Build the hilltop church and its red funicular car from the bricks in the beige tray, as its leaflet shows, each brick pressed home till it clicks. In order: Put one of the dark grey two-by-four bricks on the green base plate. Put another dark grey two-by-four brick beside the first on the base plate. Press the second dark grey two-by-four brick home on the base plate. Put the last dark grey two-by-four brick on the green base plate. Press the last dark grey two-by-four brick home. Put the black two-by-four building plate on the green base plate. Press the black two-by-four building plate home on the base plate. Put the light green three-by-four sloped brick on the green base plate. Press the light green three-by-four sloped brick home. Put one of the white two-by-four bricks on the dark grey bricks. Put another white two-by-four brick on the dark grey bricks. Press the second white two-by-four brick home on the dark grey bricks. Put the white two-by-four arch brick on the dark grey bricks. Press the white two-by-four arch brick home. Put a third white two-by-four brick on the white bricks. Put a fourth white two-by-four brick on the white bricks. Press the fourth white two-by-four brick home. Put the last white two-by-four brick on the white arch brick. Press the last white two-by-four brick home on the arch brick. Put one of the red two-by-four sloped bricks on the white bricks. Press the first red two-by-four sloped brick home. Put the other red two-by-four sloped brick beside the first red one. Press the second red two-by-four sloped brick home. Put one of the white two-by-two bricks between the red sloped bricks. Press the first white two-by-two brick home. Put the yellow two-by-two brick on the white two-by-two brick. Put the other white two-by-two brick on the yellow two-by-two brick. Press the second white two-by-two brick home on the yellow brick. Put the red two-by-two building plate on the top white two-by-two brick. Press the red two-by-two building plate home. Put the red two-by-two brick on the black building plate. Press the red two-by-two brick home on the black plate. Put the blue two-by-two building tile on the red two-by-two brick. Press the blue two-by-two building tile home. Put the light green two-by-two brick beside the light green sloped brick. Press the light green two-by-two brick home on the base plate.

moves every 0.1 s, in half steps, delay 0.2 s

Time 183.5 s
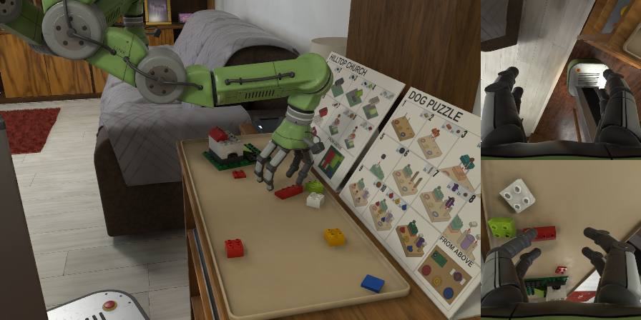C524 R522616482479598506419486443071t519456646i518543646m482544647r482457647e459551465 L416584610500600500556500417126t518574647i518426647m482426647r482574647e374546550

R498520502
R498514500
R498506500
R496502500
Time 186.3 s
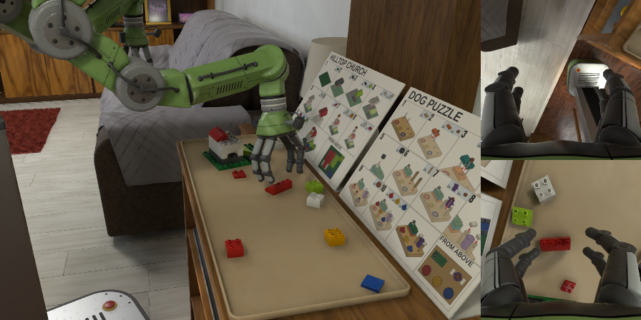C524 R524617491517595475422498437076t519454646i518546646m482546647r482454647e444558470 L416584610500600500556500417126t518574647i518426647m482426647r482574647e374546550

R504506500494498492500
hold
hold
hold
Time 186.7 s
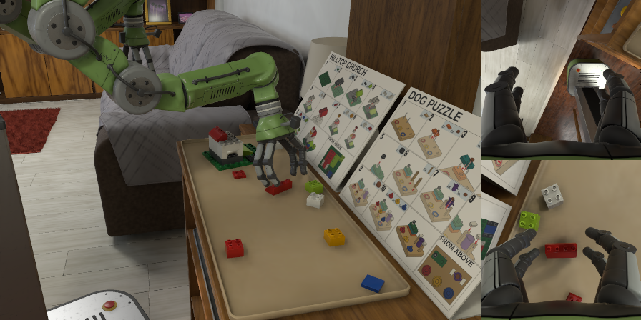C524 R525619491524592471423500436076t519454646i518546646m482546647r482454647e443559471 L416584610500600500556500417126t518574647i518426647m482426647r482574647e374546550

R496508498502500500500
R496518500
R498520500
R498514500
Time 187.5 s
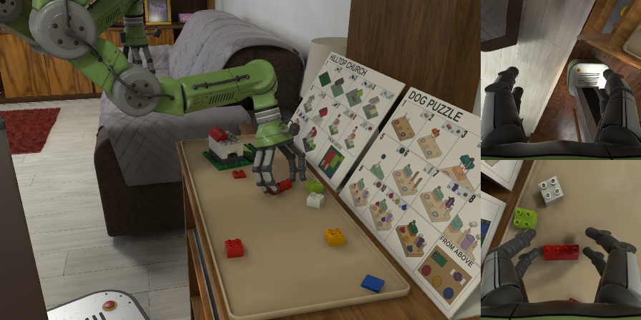C524 R525623491524593471423500436076t519454646i518546646m482546647r482454647e443560471 L416584610500600500556500417126t518574647i518426647m482426647r482574647e374546550

hold
hold
Rm500490500r500510500
hold
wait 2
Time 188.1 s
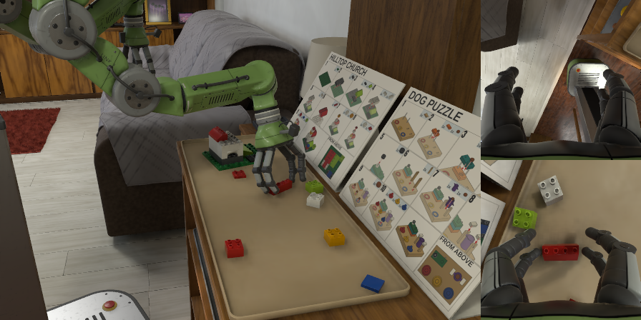C524 R525623491524593471423500436076t519454646i518546646m482539647r482461647e443560471 L416584610500600500556500417126t518574647i518426647m482426647r482574647e374546550

Rm500494499r500505499
Rm500492499r500507499
Rm500490499r500509499
Rm500489498r500510499
Rm500487498r500512499
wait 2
R492492512500512500500
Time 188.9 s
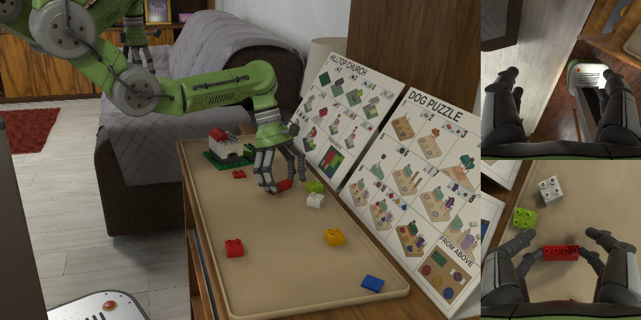C524 R525623491524593471423500436076t519454646i518546646m482537646r482462647e443560471 L416584610500600500556500417126t518574647i518426647m482426647r482574647e374546550

R480484526500526500500
R465472550500548500500
R451462571500568500500
R443446583500580500500
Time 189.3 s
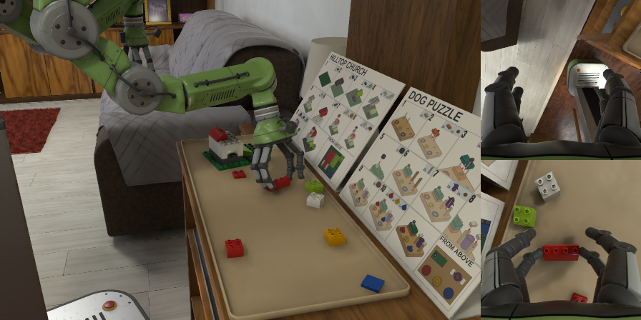C524 R522621495520593468415500447076t519454646i518546646m482537646r482462647e445558474 L416584610500600500556500417126t518574647i518426647m482426647r482574647e374546550

R441436587500586502500
R439434589502588502500
R439438589502588502500
R437452587500588502500
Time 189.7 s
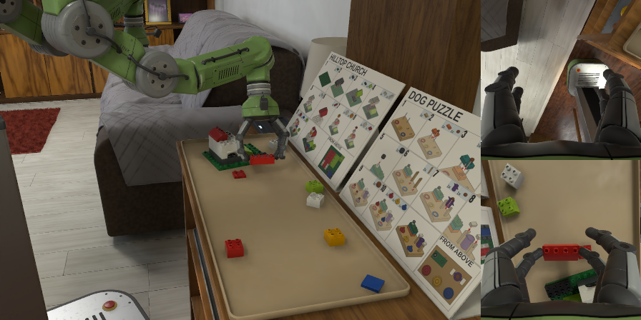C524 R509609514499593463400501505076t519454646i518546646m482537646r482462647e453550487 L416584611500600500556500417126t518574647i518426647m482426647r482574647e374546550

R437464585500588502500
R439478583502586502500
R443488575502580502500
R457498554502560502500
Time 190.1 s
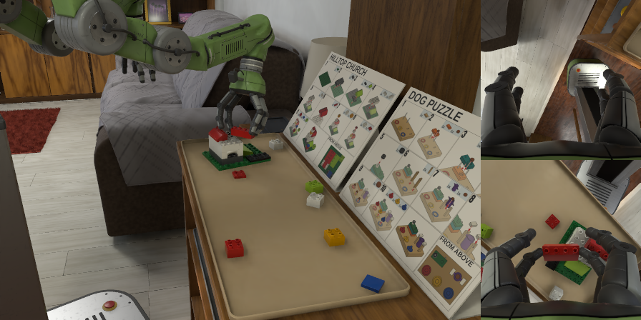C524 R495600533477593471424501565076t519454646i518546646m482537646r482462647e457541495 L416584611500600500556500417126t518574647i518426647m482426647r482574647e374546550

R470506536502540500500
R486518518502522500500
R496526504
R500522498
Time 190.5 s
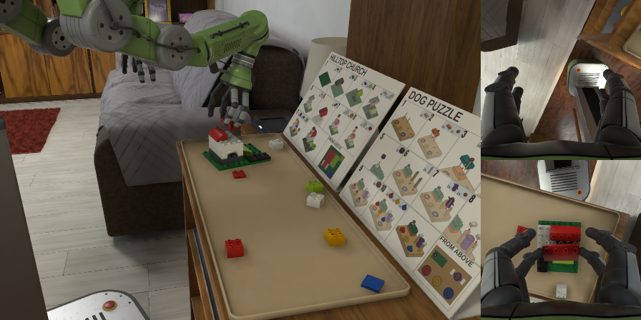C524 R487601545468593483456501590076t519454646i518546646m482537646r482462647e456545497 L416584611500600500556500417126t518574647i518426647m482426647r482574647e374546550

R498514496
hold
hold
R500500498
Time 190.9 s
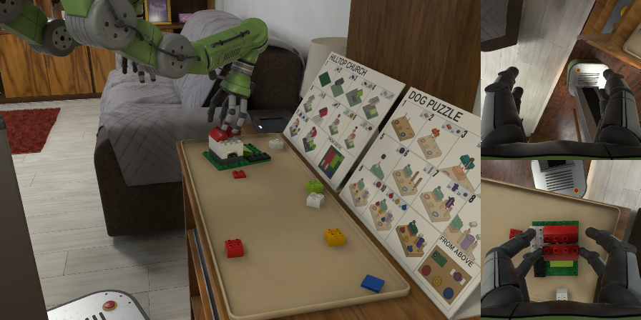C524 R486605545467593484457501590076t519454646i518546646m482537646r482462647e456548497 L416584611500600500556500417126t518574647i518426647m482426647r482574647e374546550

R500500498
hold
hold
hold
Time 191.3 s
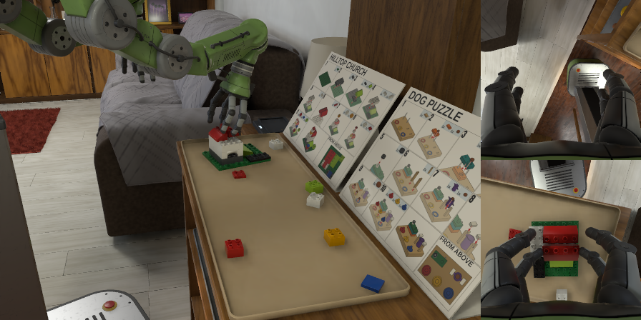C524 R486605545467593484457501590076t519454646i518546646m482537646r482462647e456548497 L416584611500600500556500417126t518574647i518426647m482426647r482574647e374546550

hold
R500498496
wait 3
R496500498498500502500
R494500498
R496502496
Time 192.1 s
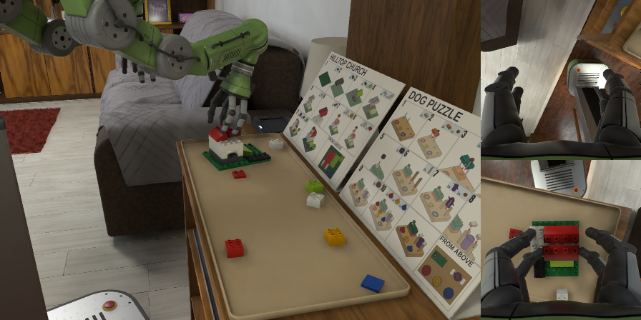C524 R487605545467593484457501590076t519454646i518546646m482537646r482462647e457548497 L416584611500600500556500417126t518574647i518426647m482426647r482574647e374546550

R496502496e500498498
R496504496
hold
R498504498
